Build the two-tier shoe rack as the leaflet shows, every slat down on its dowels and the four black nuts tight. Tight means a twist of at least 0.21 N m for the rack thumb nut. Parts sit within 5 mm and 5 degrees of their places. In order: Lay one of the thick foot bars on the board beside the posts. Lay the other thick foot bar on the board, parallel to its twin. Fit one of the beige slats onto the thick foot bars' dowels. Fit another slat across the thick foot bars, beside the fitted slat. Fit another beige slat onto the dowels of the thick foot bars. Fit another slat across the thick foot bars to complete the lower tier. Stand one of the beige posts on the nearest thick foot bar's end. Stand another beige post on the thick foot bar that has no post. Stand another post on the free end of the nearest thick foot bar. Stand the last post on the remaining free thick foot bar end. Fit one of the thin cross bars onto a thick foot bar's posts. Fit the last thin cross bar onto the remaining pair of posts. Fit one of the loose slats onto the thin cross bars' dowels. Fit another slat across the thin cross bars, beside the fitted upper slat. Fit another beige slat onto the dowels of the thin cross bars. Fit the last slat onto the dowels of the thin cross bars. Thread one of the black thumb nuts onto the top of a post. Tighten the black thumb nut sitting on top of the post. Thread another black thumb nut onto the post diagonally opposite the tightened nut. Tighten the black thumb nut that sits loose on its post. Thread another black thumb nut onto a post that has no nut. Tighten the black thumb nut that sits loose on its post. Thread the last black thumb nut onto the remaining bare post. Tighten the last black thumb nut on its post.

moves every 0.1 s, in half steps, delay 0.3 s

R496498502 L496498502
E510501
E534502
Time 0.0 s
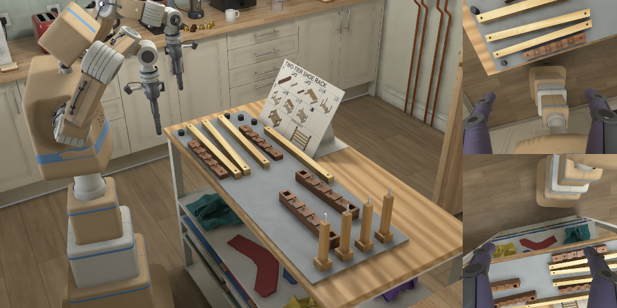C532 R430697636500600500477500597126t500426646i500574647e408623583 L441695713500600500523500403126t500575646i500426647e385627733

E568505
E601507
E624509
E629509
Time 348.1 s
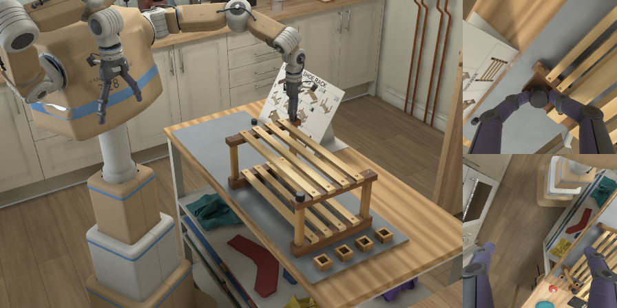C532 R419653573500600500554500584126t500426646i500574647e371584546 L548725685500600500464500407021t500518645i500480646e500634706

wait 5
Lt500489496i500517494
Lt500497499i500505499
Lt500501500i500499500
Lt500503500i500497500
Lt500504500i500496500
hold
hold
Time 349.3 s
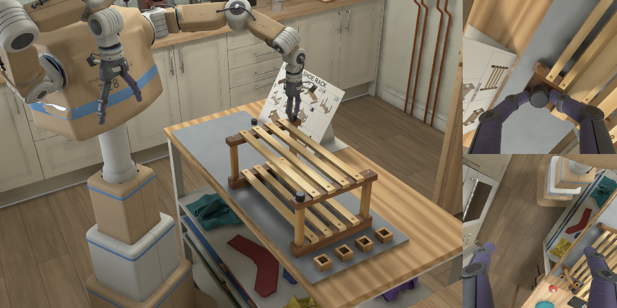C532 R419653573500600500554500584126t500426646i500574647e371584546 L548725686500600500456500410024t500520646i500479646e500633706

Lt500502500
L496496500500490500500
L496496500500452500500t500502500
L494496500500414500500
L494496502500396498500
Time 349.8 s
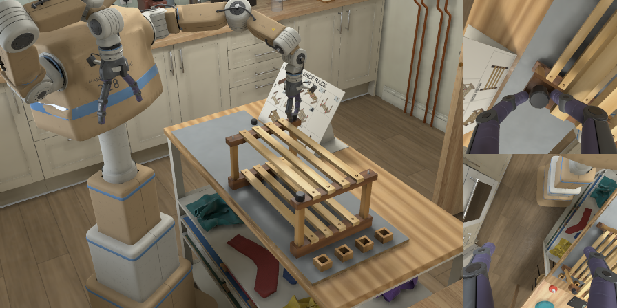C532 R419653573500600500554500584126t500426646i500574647e371584546 L548725686500600500455500410031t500524646i500476646e500633706

L494498502500392500500i500499500
L496496500500392500500
L494496500500390500500
L492496499500392500500
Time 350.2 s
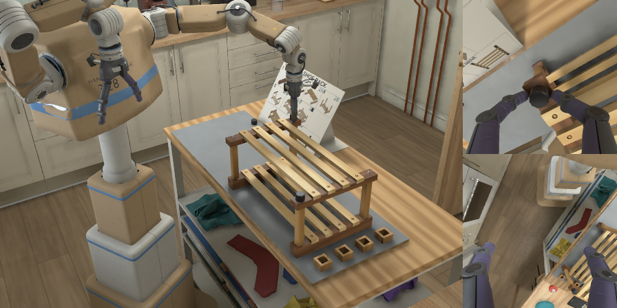C532 R419653573500600500554500584126t500426646i500574647e371584546 L548725686500600500507500400033t500526646i500475646e501635706

L492498501500392500500e499508490
L492496499502390500500e497500486
L494496500500390500500e499500490
L494496500500392500500e499504490
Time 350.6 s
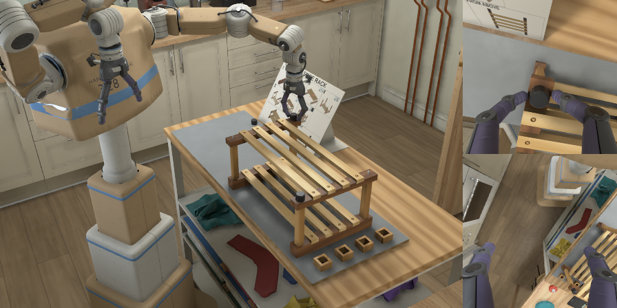C532 R419653573500600500554500584126t500426646i500574647e371584546 L549725686500600499575500434034t500526646i500475647e501639706

L494496502500392500500
L492496501500392500500e499504492
L494496502500390500500e499500492
L494496500500392500500e499498492
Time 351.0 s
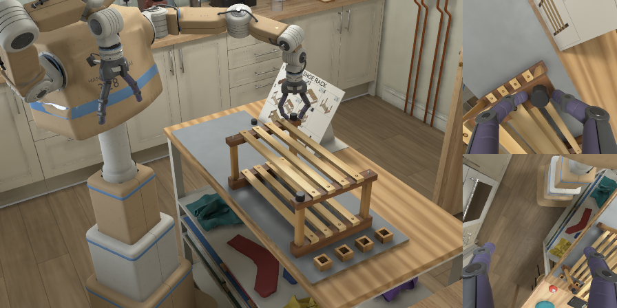C532 R419653573500600500554500584126t500426646i500574647e371584545 L549725686500600500600500508034t500526646i500475647e501639705

L492496499500392500500e499504492
L492494499500392500500e499502492
L494498502500392500500e499504490
L494498500500394500500e499502490
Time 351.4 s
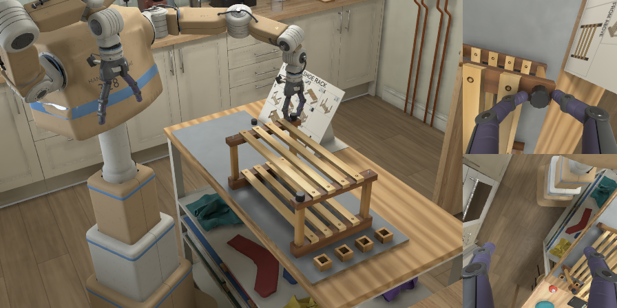C532 R419653573500600500554500584126t500426646i500574647e371584545 L549725686500600500564500577034t500526646i500475646e501639705

L494496500500390500500
L494496500500390500500e499500490
L494496502500390500500
L494496502500392500500e499498492
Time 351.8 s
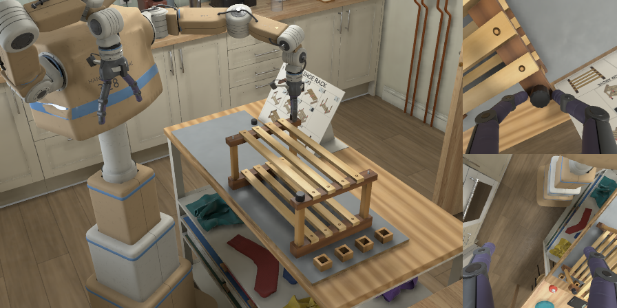C532 R419653573500600500554500584126t500426646i500574647e371584545 L549725686500600500492500600034t500526646i500475646e501639705

L492496501500392500500
L492494501500392500500e503504492
L492496501500390500500e498502494
L494496500500394500500e499504488
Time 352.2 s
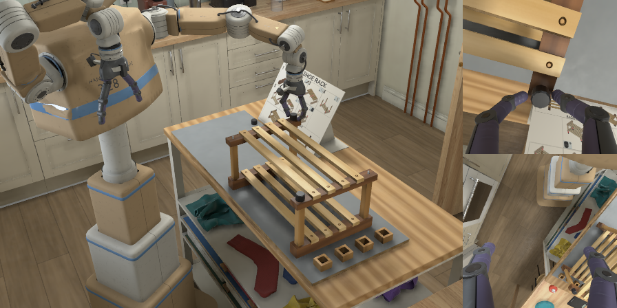C532 R419653573500600500554500584126t500426646i500574647e371584545 L549725686500600500422500563034t500526646i500475646e501639705

L494496500500402500500
L494498500500440500500
hold
hold
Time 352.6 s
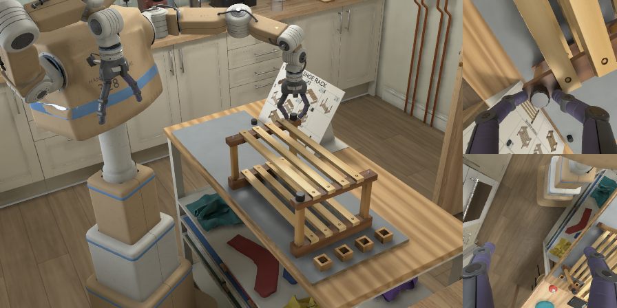C532 R419653573500600500554500584126t500426646i500574647e371584545 L549724686500600500401500489034t500526646i500475646e501639705

hold
hold
hold
L492496501
hold
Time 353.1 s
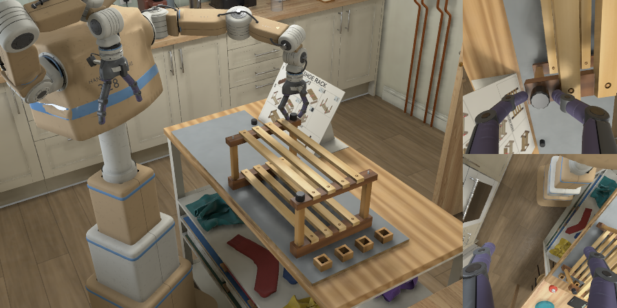C532 R419653573500600500554500584126t500426646i500574647e371584545 L549725686499600500407499464034t500526646i500475646e500640704

hold
Li500501500
Lt500496500i500505500
hold
Lt500496500
Lt500499500i500501500
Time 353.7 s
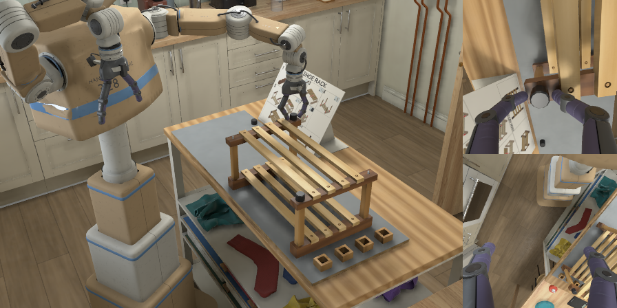C532 R419653573500600500554500584126t500426646i500574647e371584545 L549724686499600500407499464034t500526646i500475646e501640705

Lt500491497i500515495
Lt500478491i500532485
Lt500469483i500545471
L492494499t500471484i500541474
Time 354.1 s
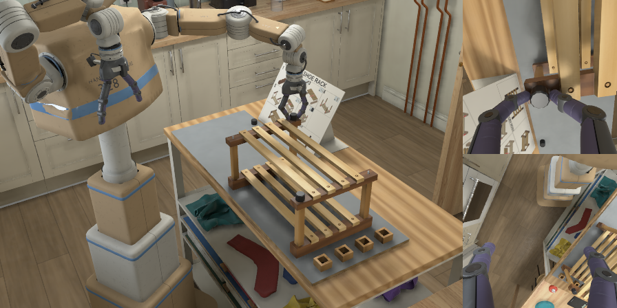C532 R419653573500600500554500584126t500426646i500574647e371584545 L549724686499600500407499464026t500522646i500479646e501640705

L492494499500526498500t500472486i500540477
L492494499500568498500t500474488i500538479
L492494499500596500500t500475488i500537479
L494494500500606500500t500476489i500537480
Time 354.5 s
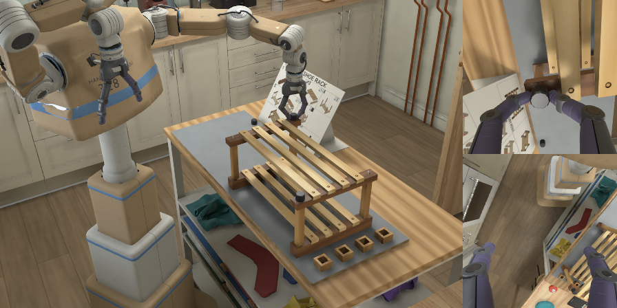C532 R419653573500600500554500584126t500426646i500574647e371584545 L549725686500600500406500466020t500519644i500482645e501640705

L494494500500608500500i500536481e500482494
L494496500500610500500t500477489i500535481
L492496501500608500500t500477490i500535482
L494494500500608500500e501500490
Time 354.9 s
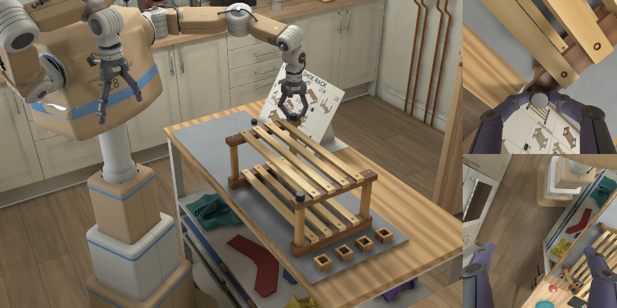C532 R419653573500600500554500584126t500426646i500574647e371584545 L549725685500600500405500533020t500519645i500482646e501638706

L494494500500608500500
L494496500500606500500i500534482e501504490
L494496500500608500500t500478490i500532483
L494496502500608500500t500479491i500531484e501508490
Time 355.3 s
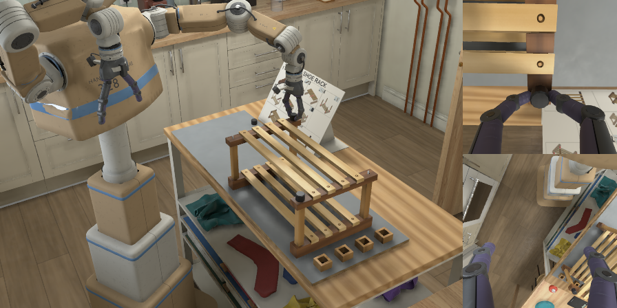C532 R419653573500600500554500584126t500426646i500574647e371584545 L548725686500600500456500590020t500519645i500482646e501635707

L494496500500608500500i500531485
L494496500500608500500i500530485e501508488
L494494500500608500500
L494496502500610500500t500480491e501504490
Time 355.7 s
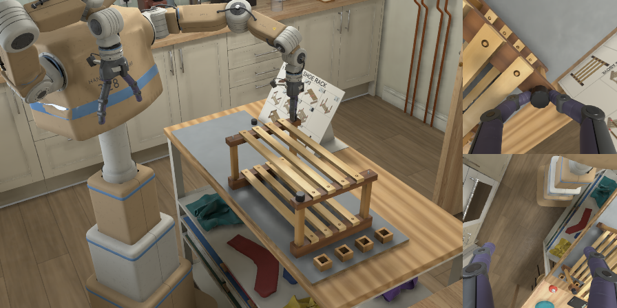C532 R419653573500600500554500584126t500426646i500574647e371584545 L548725686500600500532500595020t500519645i500482646e501635707

L494496500500608498500e498506494
L494496500500606498500
L494496500500608500500e503506488
L494496500500608500500
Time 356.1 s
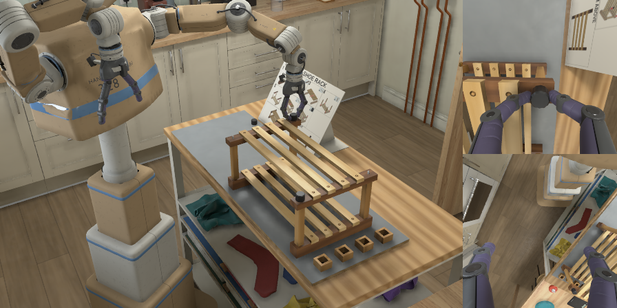C532 R419653573500600500554500584126t500426646i500574647e371584546 L548725686499600500590501544021t500519645i500482646e501635706

L494496500500608500500e503506490
L494496500500608500500
L494496500500608500500e503506490
L494496500500608498500e502506496
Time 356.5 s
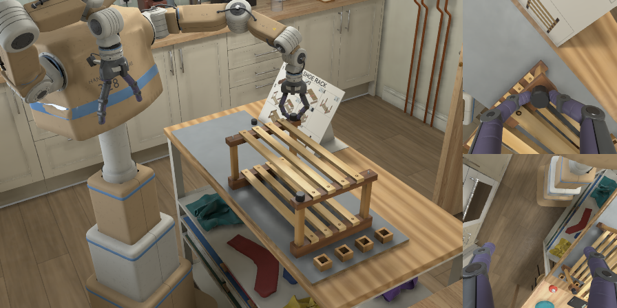C532 R419653573500600500554500584126t500426646i500574647e371584545 L548725686500600500595500468021t500519645i500482646e501635706

L494496502500608498500e500510496
L494496500500608500500
L494496500500610500500
L494496500500608500500e501494492
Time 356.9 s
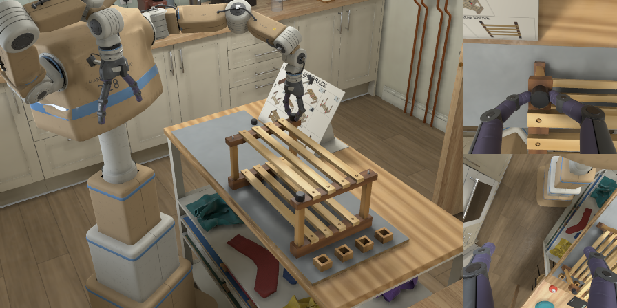C532 R419653573500600500554500584126t500426646i500574647e371584546 L548725686500600500545500411021t500519645i500482646e501635706

L494496502500580500500
L494496500500538500500
L494496500
hold
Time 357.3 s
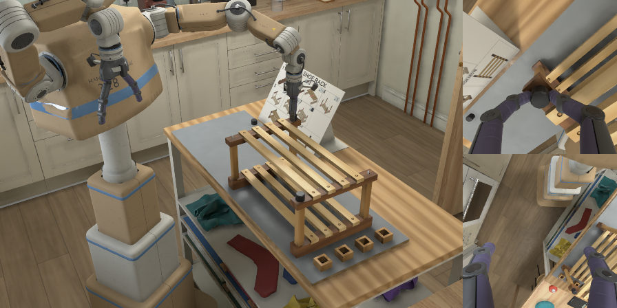C532 R419653573500600500554500584126t500426646i500574647e372584545 L548725686500600500470500404021t500519645i500482646e500634706

Lt500480492i500529486
Lt500490497i500515495
Lt500501500i500500501
Lt500502500i500498500
Lt500504500i500497500
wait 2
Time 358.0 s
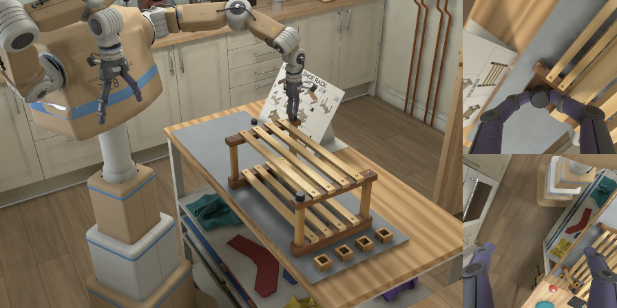C532 R419653573500600500554500584126t500426646i500574647e371584545 L548725686500600500462500408022t500520645i500481646e500633706

Lt500499500
hold
L496496500500472500500
L496496500500430500500
L494496500500402500500
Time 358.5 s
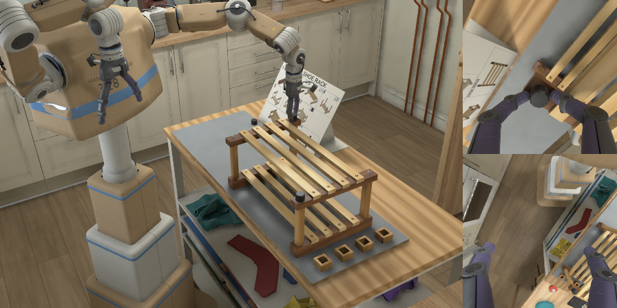C532 R419653573500600500554500584126t500426646i500574647e371584545 L548725686500600500462500407029t500523645i500478646e500633706

L494496502500394500500
L494496502500392500500t500501500i500498500
L494496500500390500500
L494496500502392500500t500502500
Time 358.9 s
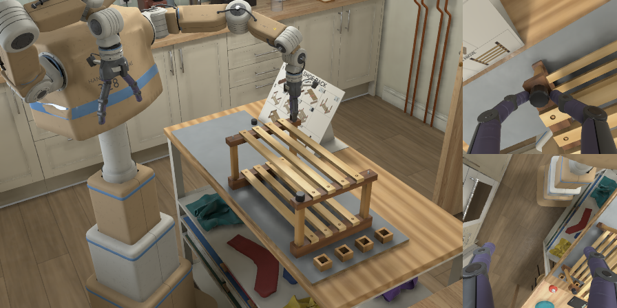C532 R419653573500600500554500584126t500426646i500574647e371584545 L548725686500600500513500401028t500522645i500478646e501635706

L492496499502390500500e497508486
L492496499500390500500t500502501i500499500e500498496
L494496502500392500500e500498494
L494496502500390500500i500499500
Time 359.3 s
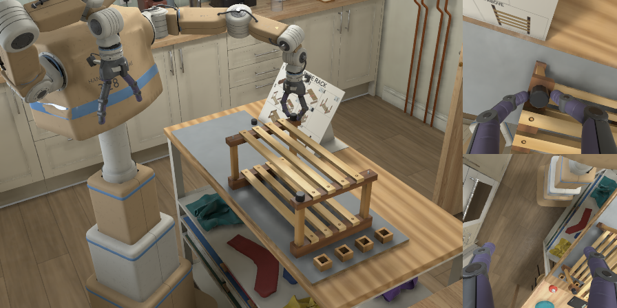C532 R419653573500600500554500584126t500426646i500574647e371584545 L549725686500600500580500440031t500524645i500476647e501639705

L494496500500392500500e499506488
L492496501500392500500
L492494499500392500500e500500494
L492496501502392500500e499498490
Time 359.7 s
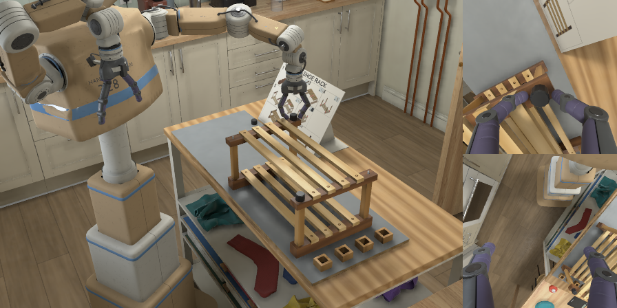C532 R419653573500600500554500584126t500426646i500574647e371585546 L549725686500600500599500515033t500526646i500475647e501638706

L494496500500390500500e499502490
L494496500500388500500e499504488
L494496502500390500500
L494496500500392500500e501500490
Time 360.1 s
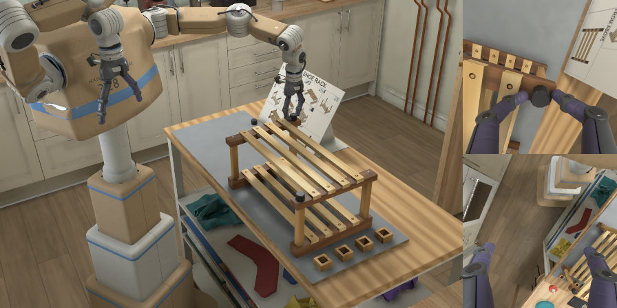C532 R419653573500600500554500584126t500426646i500574647e371584545 L548724686500600500559500581034t500526646i500475646e501638706

L494496502500390500500
L494494500500392500500e501500490
L492496499500392500500
L494496500500392500500e501498492
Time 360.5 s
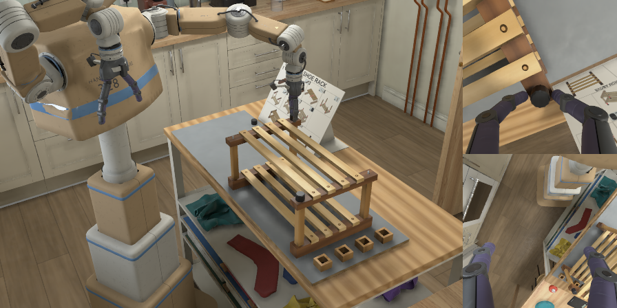C532 R419653573500600500554500584126t500426646i500574647e371584545 L548724686500600500483500599034t500526646i500475646e501638706

L494496502500390500500
L494496502500392500500e501500492
L492498501500392500500
L494496500500390500500
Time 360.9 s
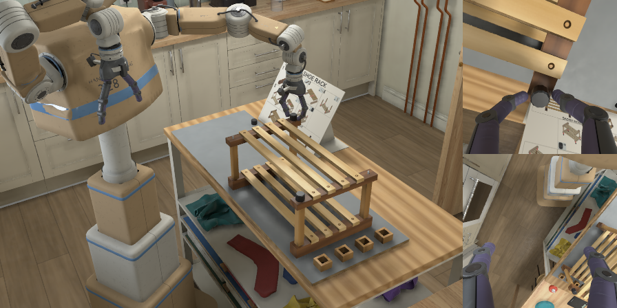C532 R419653573500600500554500584126t500426646i500574647e371584546 L548724686500600500418500557034t500526646i500475646e501638705

L494496502500392500500e499508490
L492496499500418500500
L492496499500460498500
hold
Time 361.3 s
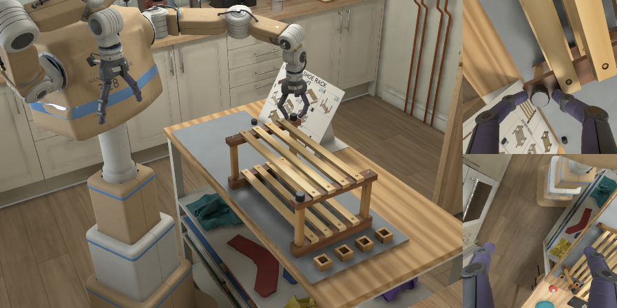C532 R419653573500600500554500584126t500426646i500574647e371584545 L549724686499600500402499482034t500526646i500475646e501639705

L494496502500500500500
hold
L494496500
hold
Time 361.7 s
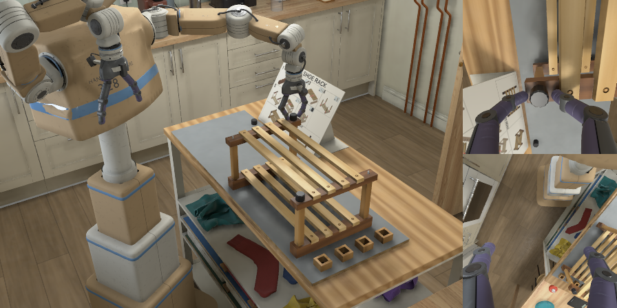C532 R419653573500600500554500584126t500426646i500574647e371584545 L548724685500600500410500456033t500525646i500475646e501639706

hold
Lt500494500i500505500
hold
Lt500494500i500505500
Lt500494500i500505500
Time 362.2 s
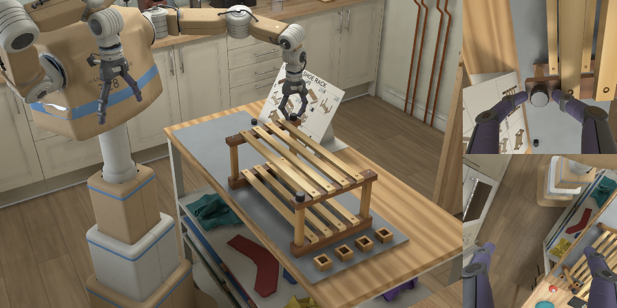C532 R419653573500600500554500584126t500426646i500574647e371584545 L548724686500600500410500456033t500525646i500475646e501639705

Lt500492497i500511496
Lt500480491i500529487
Lt500470483i500543474
Lt500468481i500545471
L494496500500510500500t500468482i500546471
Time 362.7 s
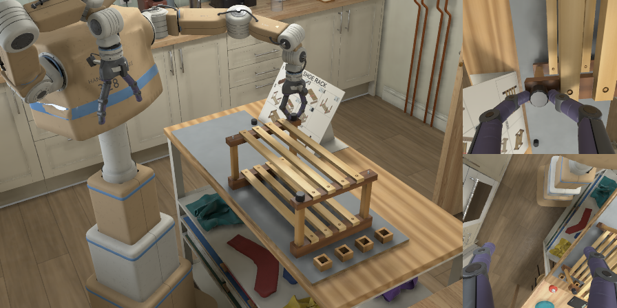C532 R419653573500600500554500584126t500426646i500574647e371584545 L548724686500600500410500456022t500519646i500480647e501639705

L494494500500552500500
L494494500500592500500
L492496501500610500500
L492496501500614500500
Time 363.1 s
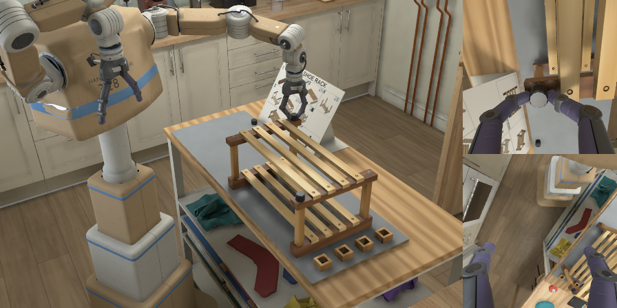C532 R419653573500600500554500584126t500426646i500574647e371584545 L549724686500600500407499462020t500517645i500480646e501639705

L492496501500614500500
L494496500500616500500
L494496500500614500500
L494496500500612500500e503496492
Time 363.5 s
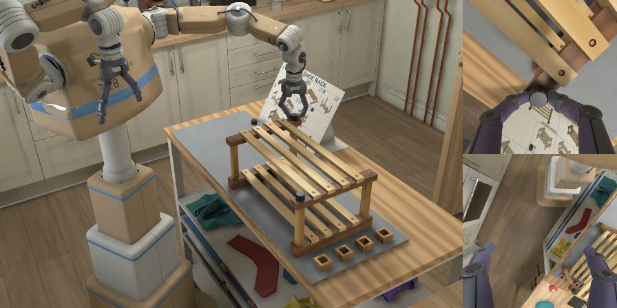C532 R419653573500600500554500584126t500426646i500574647e371584545 L548724686500600500408500540020t500517645i500480646e501637706

L494494500500616500500
L494496500500616500500e499504490
L494496500500616500500e503510490
L494496500500614500500
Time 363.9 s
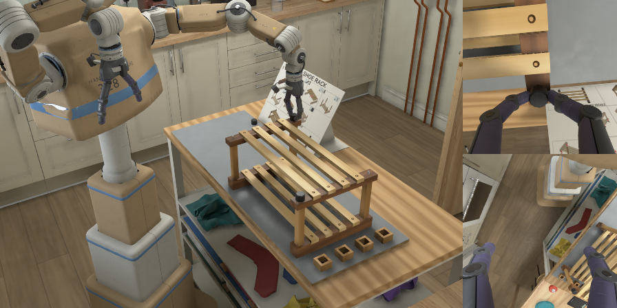C532 R419653573500600500554500584126t500426646i500574647e371584545 L548724686500600500467500594020t500517645i500480646e501635706

L492496499500614500500e503502492
L492496499500606500500e501506490
L492496499500578500500e499506490
L492496499500548500500e499506490
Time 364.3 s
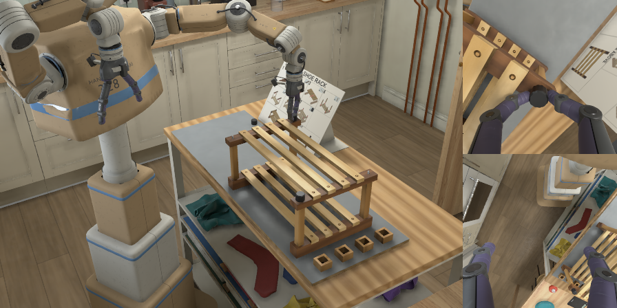C532 R419653573500600500554500584126t500426646i500574647e371585546 L549724686500600500549500587020t500517645i500480646e500634706

L492496499500534500500e501506490
L492496499500530500500e501506490
L492496499500532500500
L492496499500532500500
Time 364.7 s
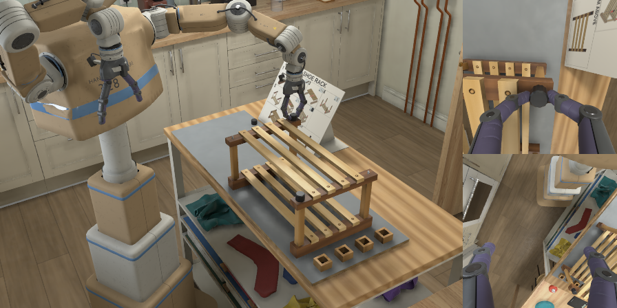C532 R419653573500600500554500584126t500426646i500574647e371584545 L549724686500600500585500553020t500517645i500481646e501635706

L492496499500532498500
L492496497500530498500
L492496499500530500500e501508490
L492496499500528500500e501514490
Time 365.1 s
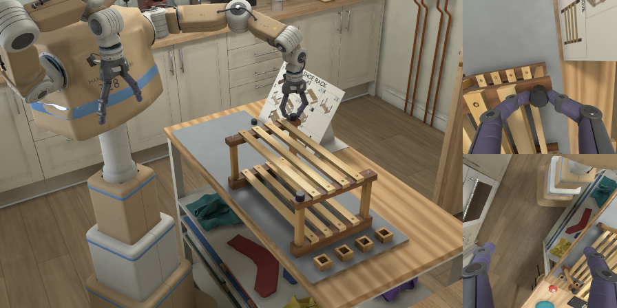C532 R419653573500600500554500584126t500426646i500574647e371584545 L549724686500600500595500532020t500517645i500481646e501634706

L492496499500522500500
L492496499500514500500
L492496499500512500500
L492496499500512500500
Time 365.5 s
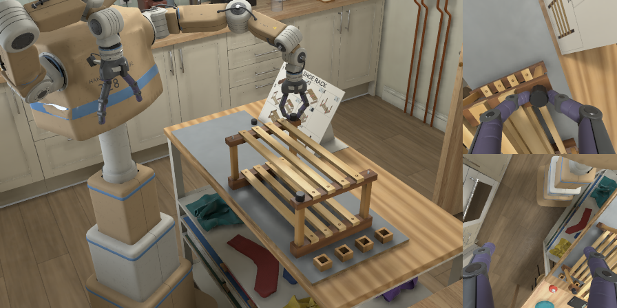C532 R419653573500600500554500584126t500426646i500574647e371584545 L549724686500600500599500512020t500517645i500481646e501635707

L492496499500510500500
L492496499500510500500
L492496499500510500500
L492496499502510500500
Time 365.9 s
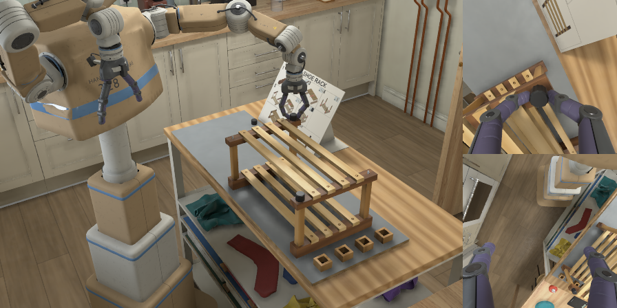C532 R419653573500600500554500584126t500426646i500574647e371584545 L549724686500600500600500503020t500517645i500481646e501635707

L492496499502510500500
L492496499500512500500
L492496499500512500500
L492496499500512500500
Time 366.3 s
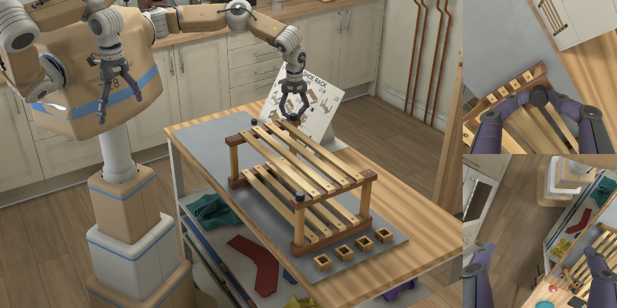C532 R419653573500600500554500584126t500426646i500574647e371584545 L549724686500600500600500496020t500517645i500480646e501635706

L492496499500510500500
L490496499500510500500
L490496499500512500500
L494496500500498500500
